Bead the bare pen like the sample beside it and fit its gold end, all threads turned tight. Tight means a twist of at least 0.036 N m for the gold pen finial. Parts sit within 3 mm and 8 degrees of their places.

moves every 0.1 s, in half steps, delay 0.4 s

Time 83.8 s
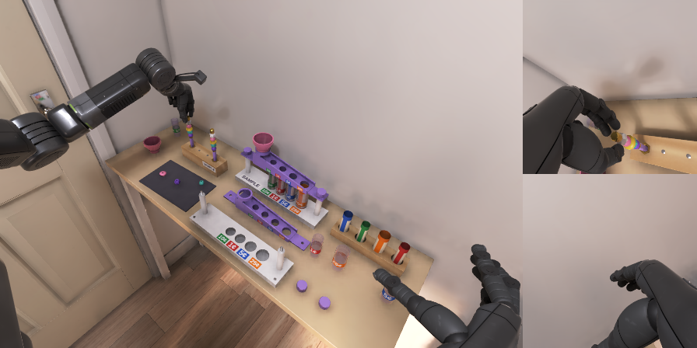C543 R554583298497529596596476511096t515488623i521606624m504606625r487607622l472604602e497619193 L445626450501600500510500400017t515469624i524437626m507438625r490459564l478461559e389597376

hold
hold
hold
hold
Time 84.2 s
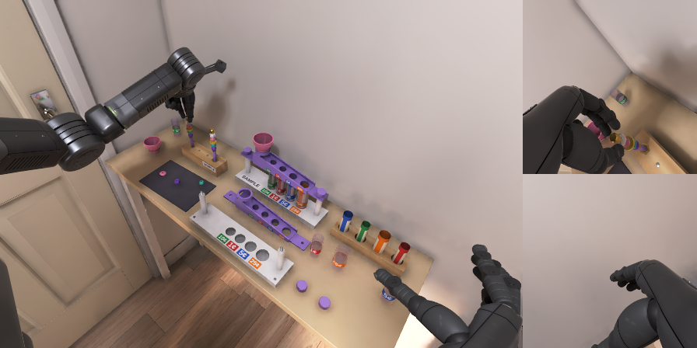C543 R554583298496529596596476511096t515488623i521606624m504606625r487607622l472604602e497619193 L446626450500600501559501420017t515469624i524437626m507438625r490460566l478461560e405596376

Li500502499
L501498499500502500500t500495500i500506499m500504500
L500498500500506500500i500506500
L499498499500510500500m500504500
L499496499500518500500t500496500i500504500m500504500
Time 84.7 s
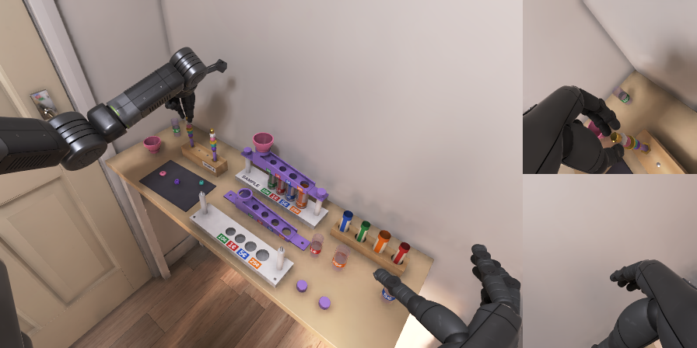C543 R554583298496529596596476511096t515488623i521606624m504606625r487607622l472604602e497619193 L446626450499600500559500420016t515469624i524438625m507438625r490459566l478461560e405596376

L497498497500538500500t500496500i500505500m500504500
L496498499499562499500t500501500i500506500m500505500
L496498499499586499500t500497498i499502499m500501499l501500499
L496498499500602500500t501491497i499502498m499502498r500500499l501500498
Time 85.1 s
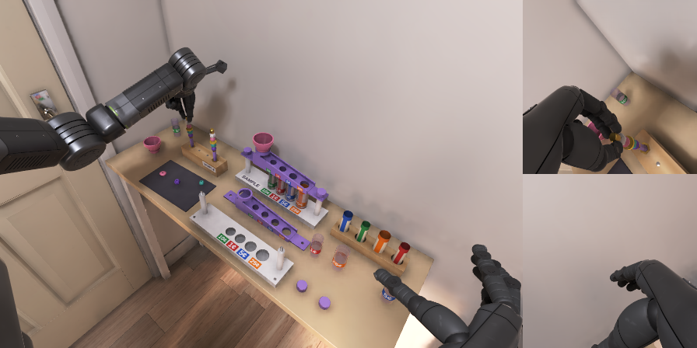C543 R554583298496529596596476511096t515488623i521606624m504606625r487607622l472604602e497619193 L446626450499600500553500415007t515465624i524443626m507442625r490459566l478461560e403597376

L497498497500610500500t501485495i499503498m499502498r500500497l501500497
L499496499500610497500i499504498m499503498
L500496500500606497500t501489497i498506498r500500497l501500497
L500496500501602499500i498507497m500505498r500500497e466460518
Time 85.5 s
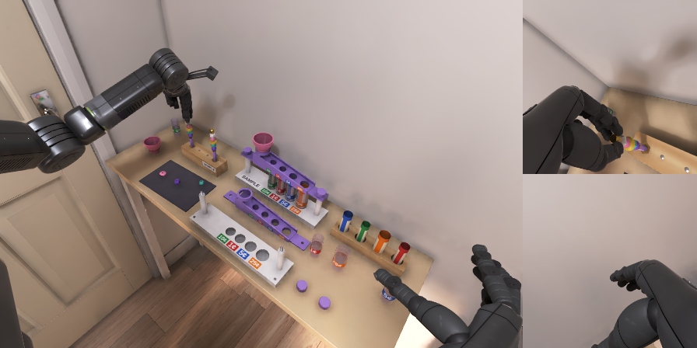C543 R554583298496529596596476511096t515488623i521606624m504606625r487607622l472604602e498619193 L445627450499600499501499400005t515465624i524445625m507444625r490460566l479461559e388598375

L500496500501600499500l500500498
L499496501499598499500r500500497l500500498
L499498501499594499500
L501498501500592500500t500490496i499506498r499500497l500499498
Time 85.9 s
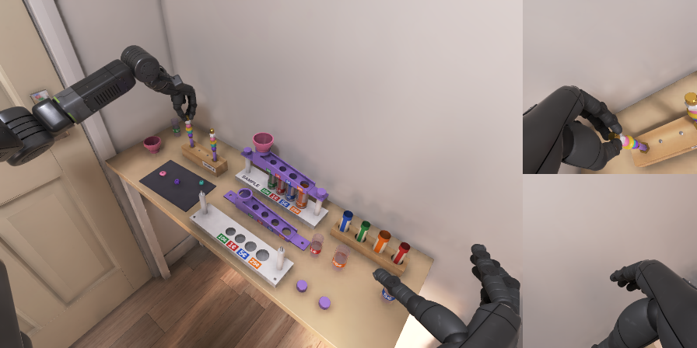C543 R553583298496529596596476511096t515488623i521606624m504606625r487607622l472604602e497619193 L445627450499600500432499427003t515462624i523444625m506443624r491460562l480461556e376591377

L501498499500584500500
L503496497500554500500
L501496496501522499500t500490497r500499498l500499498
L500496497
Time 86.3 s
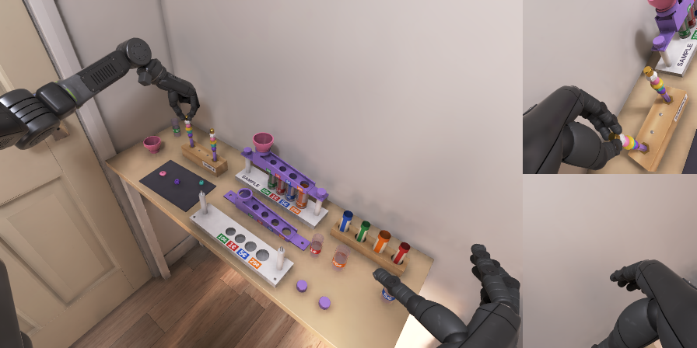C543 R553583298497529596596476511096t515488623i521606624m504606625r487607622l472604602e497619193 L444627451499600500401499485003t515463624i524445625m506444625r490460559l479461554e385585383

hold
Lr500498499l500499499
Lt500492497i499505498m500503498r500499500
L500496497500498500500t500497499i499502499m500501499
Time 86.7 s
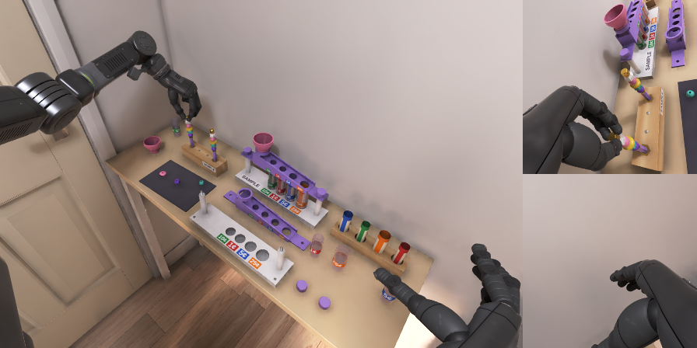C543 R554583298496529596596476511096t515488623i521606624m504606625r487607622l472604602e497619193 L445627451500600500400500509003t515463624i524445625m506444625r490459557l478459552e392580386

L500496497500494500500t500501500i500499500m500499500r500501500l500501501
L500496497500488500500t500501500m500499500r500501500
L499498499500478500500t500502500i500498500m500498500
L499498499501452501500t500502500i500497500m500498500
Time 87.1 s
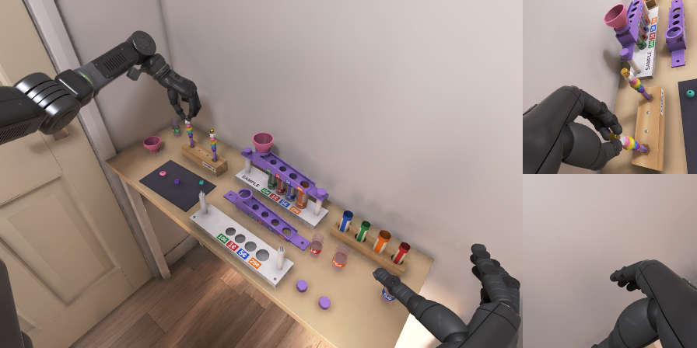C543 R554583298496529596596476511096t515488623i521606624m504606625r487607622l472604602e498619193 L445626451500600500400500509004t515463624i524445625m506443624r490458556l478458551e392580385

L499498499501422501500t500504500i500496500m500496500
L501496493500406500500t500503500i500495500r500500501e431542468
L501496493499402499500r500500504l501502502e455540468
L503496494500400497500r500501503l501501505
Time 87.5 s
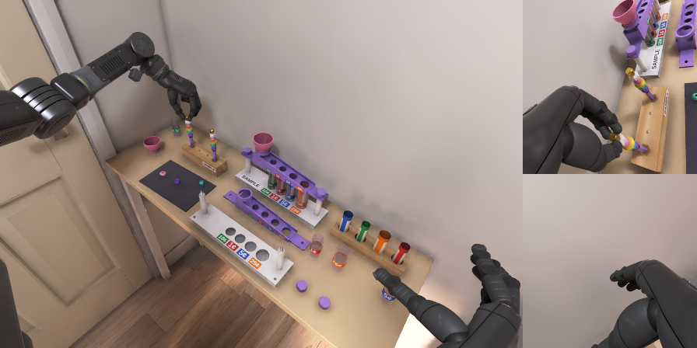C543 R554583298496529596596476511096t515488623i521606624m504606625r487607622l472604602e498619193 L445627451499600500400499490008t514465624i524442625m506441625r490459556l478459552e387584383

L504496498501396499500t501501500r500501506l501501504
L504498498500396500500
L504498498500396500500m500499500l500500502
L504498498500396500500r500500502
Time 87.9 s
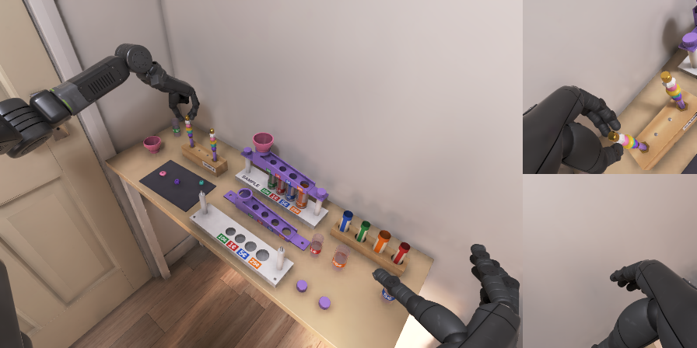C543 R553583298496529596596476511096t515488623i521606624m504606625r487607622l472604602e498619193 L444626450499600499428499430015t514468624i524438625m506438625r490459559l478461554e376592377

L504498498499394501500r500500502l500500502
L503498497499396501500r500500502
L503498497500398503500l501500502
L503498497500426503500r500500501
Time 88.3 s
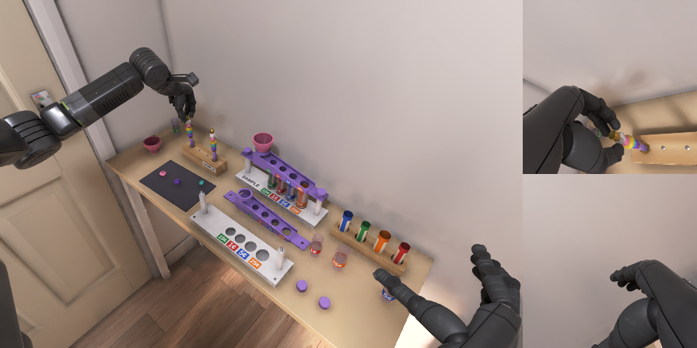C543 R554583298497529596596476511096t515488623i521606624m504606625r487607622l472604602e498619193 L445626450501600500494500400016t515469624i524437625m506437625r490460563l478461557e385597376

L503498497499464501500
hold
hold
hold
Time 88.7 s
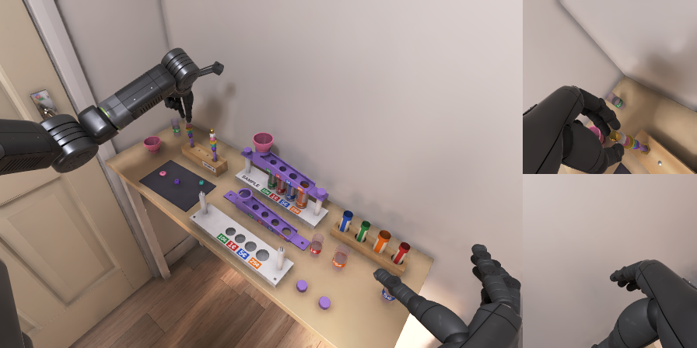C543 R554583298497529596596476511096t515488623i521606624m504606625r487607622l472604602e498619193 L446626450500600501556500417016t515469624i524437625m506437625r490460565l479461559e404597376

hold
L501498499500502500500
L501498499500506500500t500496500i500504500m500504500
L499498499500512500500
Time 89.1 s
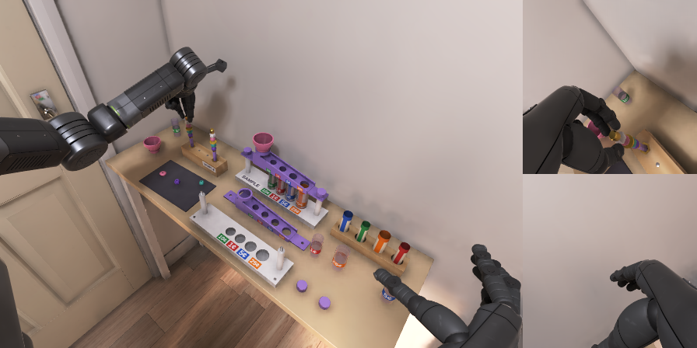C543 R554583298496529596596476511096t515488623i521606624m504606625r487607622l472604602e498619193 L445626450500600500560500420016t515469624i524437625m506437625r490460566l479461559e405596376

L497496497500518500500i500504500
L496496499500538500500t500496500i500505500m500504500
L497498500500562500500m500504500
L496498499500586500500t500496500i500505500
L497498497500602500500t500498499i499501499m501500500
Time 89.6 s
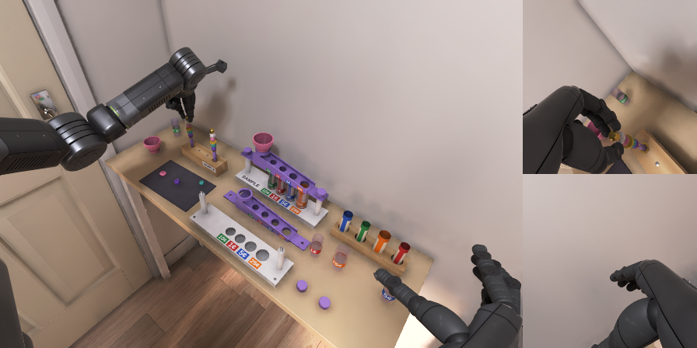C543 R554583298496529596596476511096t515488623i521606624m504606625r487607622l472604602e498619193 L446626450500600500555500416010t515466624i524441625m506440625r490460566l479461559e403597376

L497498497500608500500t500493498i499503499m500501499r500499499l500500499
L499498499499610499500t500489496i498504498m500503498r500500497l500500497
L500496500500608497500i499506498
L499496501500606497500t500489496i498507497m500505498r500500497e466460518
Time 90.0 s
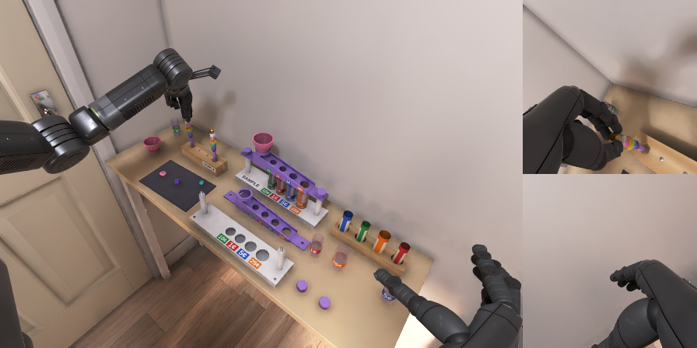C543 R554583298496529596596476511096t515488623i521606624m504606625r487607622l472604602e498619193 L445626450499600500510500401005t516464625i525444626m506444625r490460566l479461559e388598375

L499496501500602497500t500490497r500500497l501499498
L499496501499598499500l501499498
L500498500500594500500i499506498r500500497l501499498
L503498500501592499500r500500497l500500498
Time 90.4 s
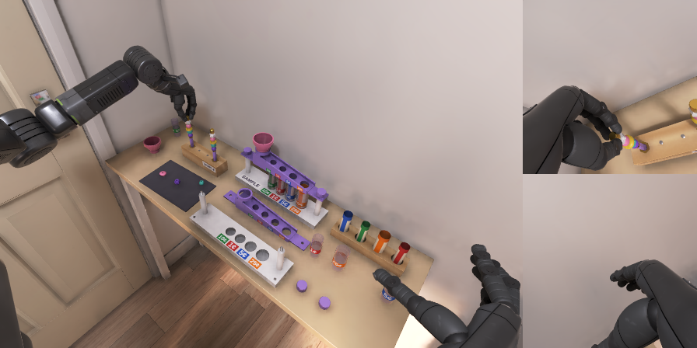C543 R553583298496529596596476511096t515488623i521606624m504606625r487607622l472604602e498619193 L445627450499600499438499422003t516462624i524444625m506443625r491460563l479461557e376592377

L501498499501582499500
L503496497500550500500r499499497l500500498
L500496497500520500500
hold
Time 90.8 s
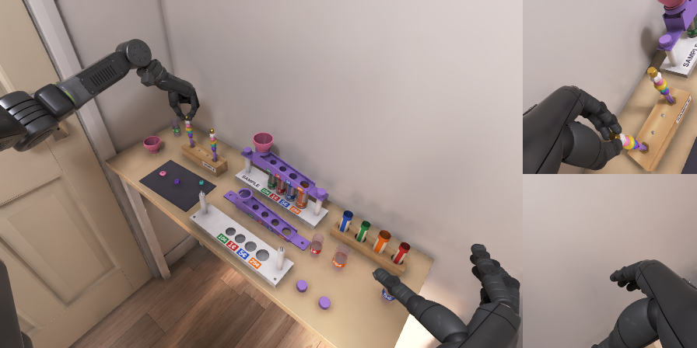C543 R553583298497529596596476511096t515488623i521606624m504606625r487607622l472604602e498619193 L444627451499600500402499479003t516462624i524444625m506444624r491460560l479460554e386585383

Lr500499499l500499499
L500496497
hold
Lt500493498i499504499m500503499
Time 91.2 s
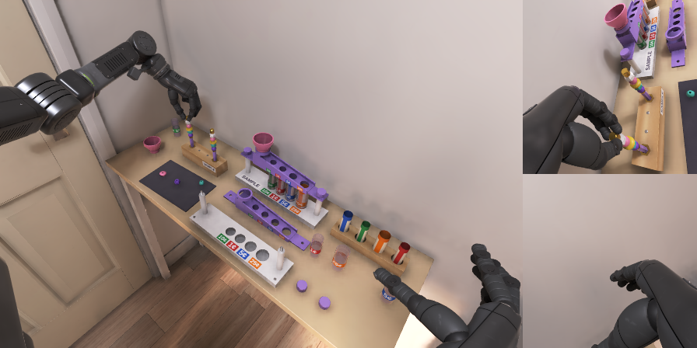C543 R554583298496529596596476511096t515488623i521606624m504606625r487607622l472604602e498619193 L445627451500600499400500509003t516462624i524444625m506444625r490459557l479460552e393580386

L500496497500496500500t500498500i500501500m500501500
L500496497500492500500t500501500i500499500m500499500
L500498497500486500500t500501500i500499500m500499500
L500498497501474501500t500502500i500498500m500498500
L499498499501446501500t500502500i500497500m500497500
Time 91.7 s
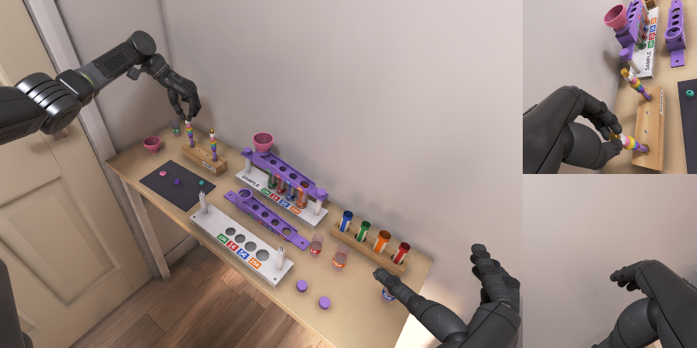C543 R554583298496529596596476511096t515488623i521606624m504606625r487607622l472604602e498619193 L445626451500600500400500509004t516463624i524444625m506444625r490459557l478459551e393580386

L499498499500418500500t500504500i500496500m500495500
L500498494500406500500e434538468
L503496494501402499500i500497500m500498500r500501502l500500503e460538470
L504496496501398499500r500501506l500501503
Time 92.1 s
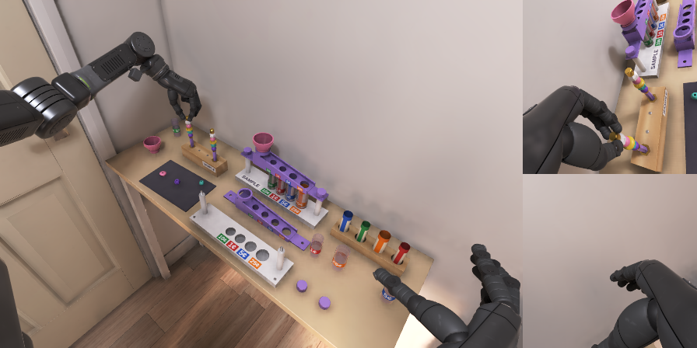C543 R554583298496529596596476511096t515488623i521606624m504606625r487607622l472604602e498619193 L445626451499600500400499494008t516465624i524442626m506442625r490459557l478459551e386585383

L506496497501396499500t500501500l501503504
L504496498500396500500l501502505
L503498497500396500500r500500502
L504498498500396500500r500500502
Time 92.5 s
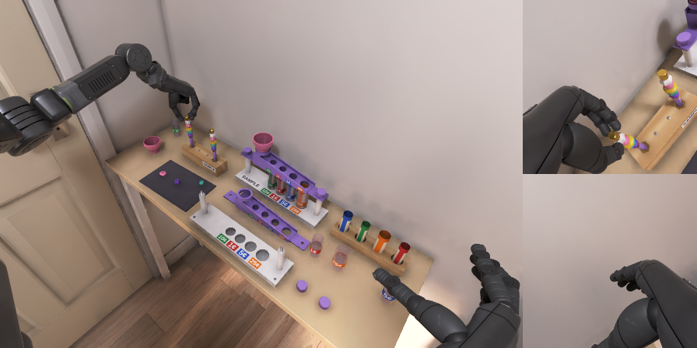C543 R553583298496529596596476511096t515488623i521606624m504606625r487607622l472604602e498619193 L444627450499600500425499434015t516468624i524438626m506438625r490459558l478459553e376592377

L504498498500396500500m500499500r500500502
L503498500499396501500r500500502l500500501
L503498497499400501500r500500502l500500501
L504498496499432501500
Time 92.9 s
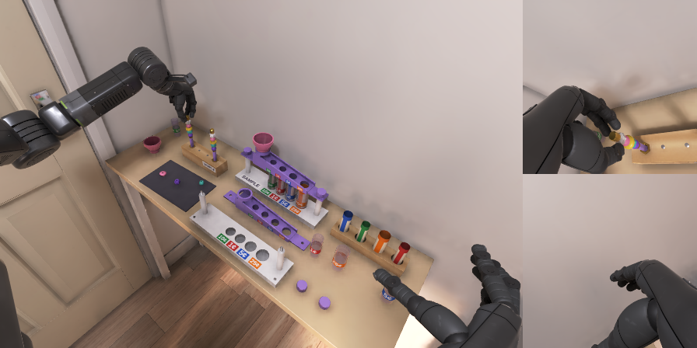C543 R554583298497529596596476511096t515488623i521606624m504606625r487607622l472604602e498619193 L445626450500600500488500401016t515469624i524437626m506438625r490460563l479461558e386597376

L501498496499470501500
hold
hold
hold
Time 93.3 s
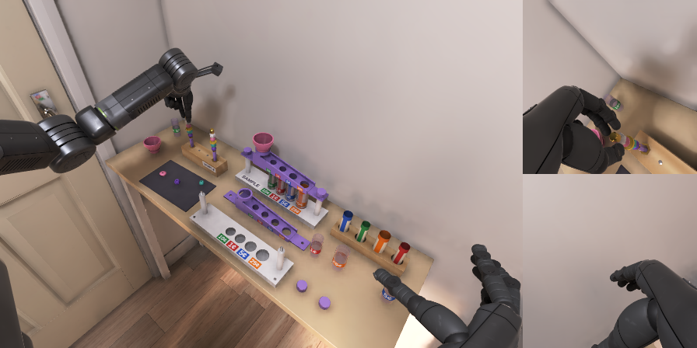C543 R554583298497529596596476511096t515488623i521606624m504606625r487607622l472604602e498619193 L445626450501600500555500416017t515469624i524437626m506437625r490460565l479461559e404597376

hold
L501498499500504500500t500498500i500503500m500502500
L501498499500506500500t500495500i500506500m500504500
L499498499500510500500m500504500
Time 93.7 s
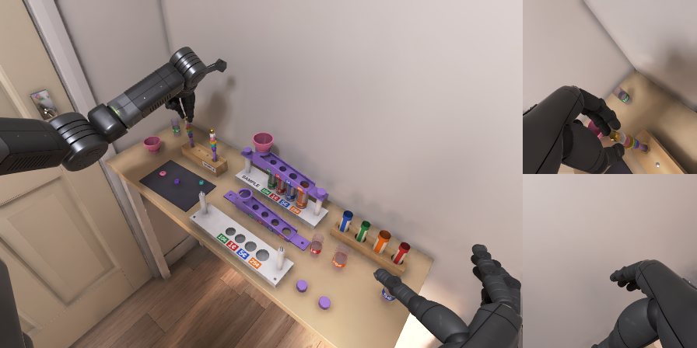C543 R554583298496529596596476511096t515488623i521606624m504606625r487607622l472604602e498619193 L445626450500600500560500420017t515469624i524437626m506437625r490460566l479461559e405597376

L499498499500518500500t499495500i499506500m500504500
L499498499500540500500t499496500i499506500m500504500
L496498499500562500500t500499500i500506500m500504500
L496498499500586500500t500497499i500502499m500501500
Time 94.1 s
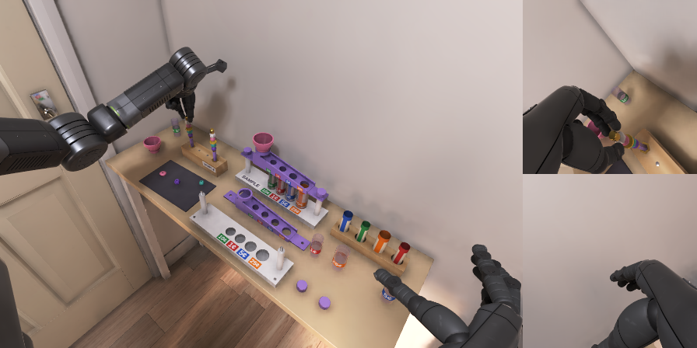C543 R554583298496529596596476511096t515488623i521606624m504606625r487607622l472604602e498619193 L446626450500600500558500418011t516466624i524441626m506439625r490460566l479461559e404597376

L496498499500600500500t501491497i499503498m500502499r500500498l500499499
L497498497500608500500t501486495i498504497m500503498r500500497l501500497
L499498499500610497500
L500496500500610497500t501488496i498507497m499506497r500500497l501500497
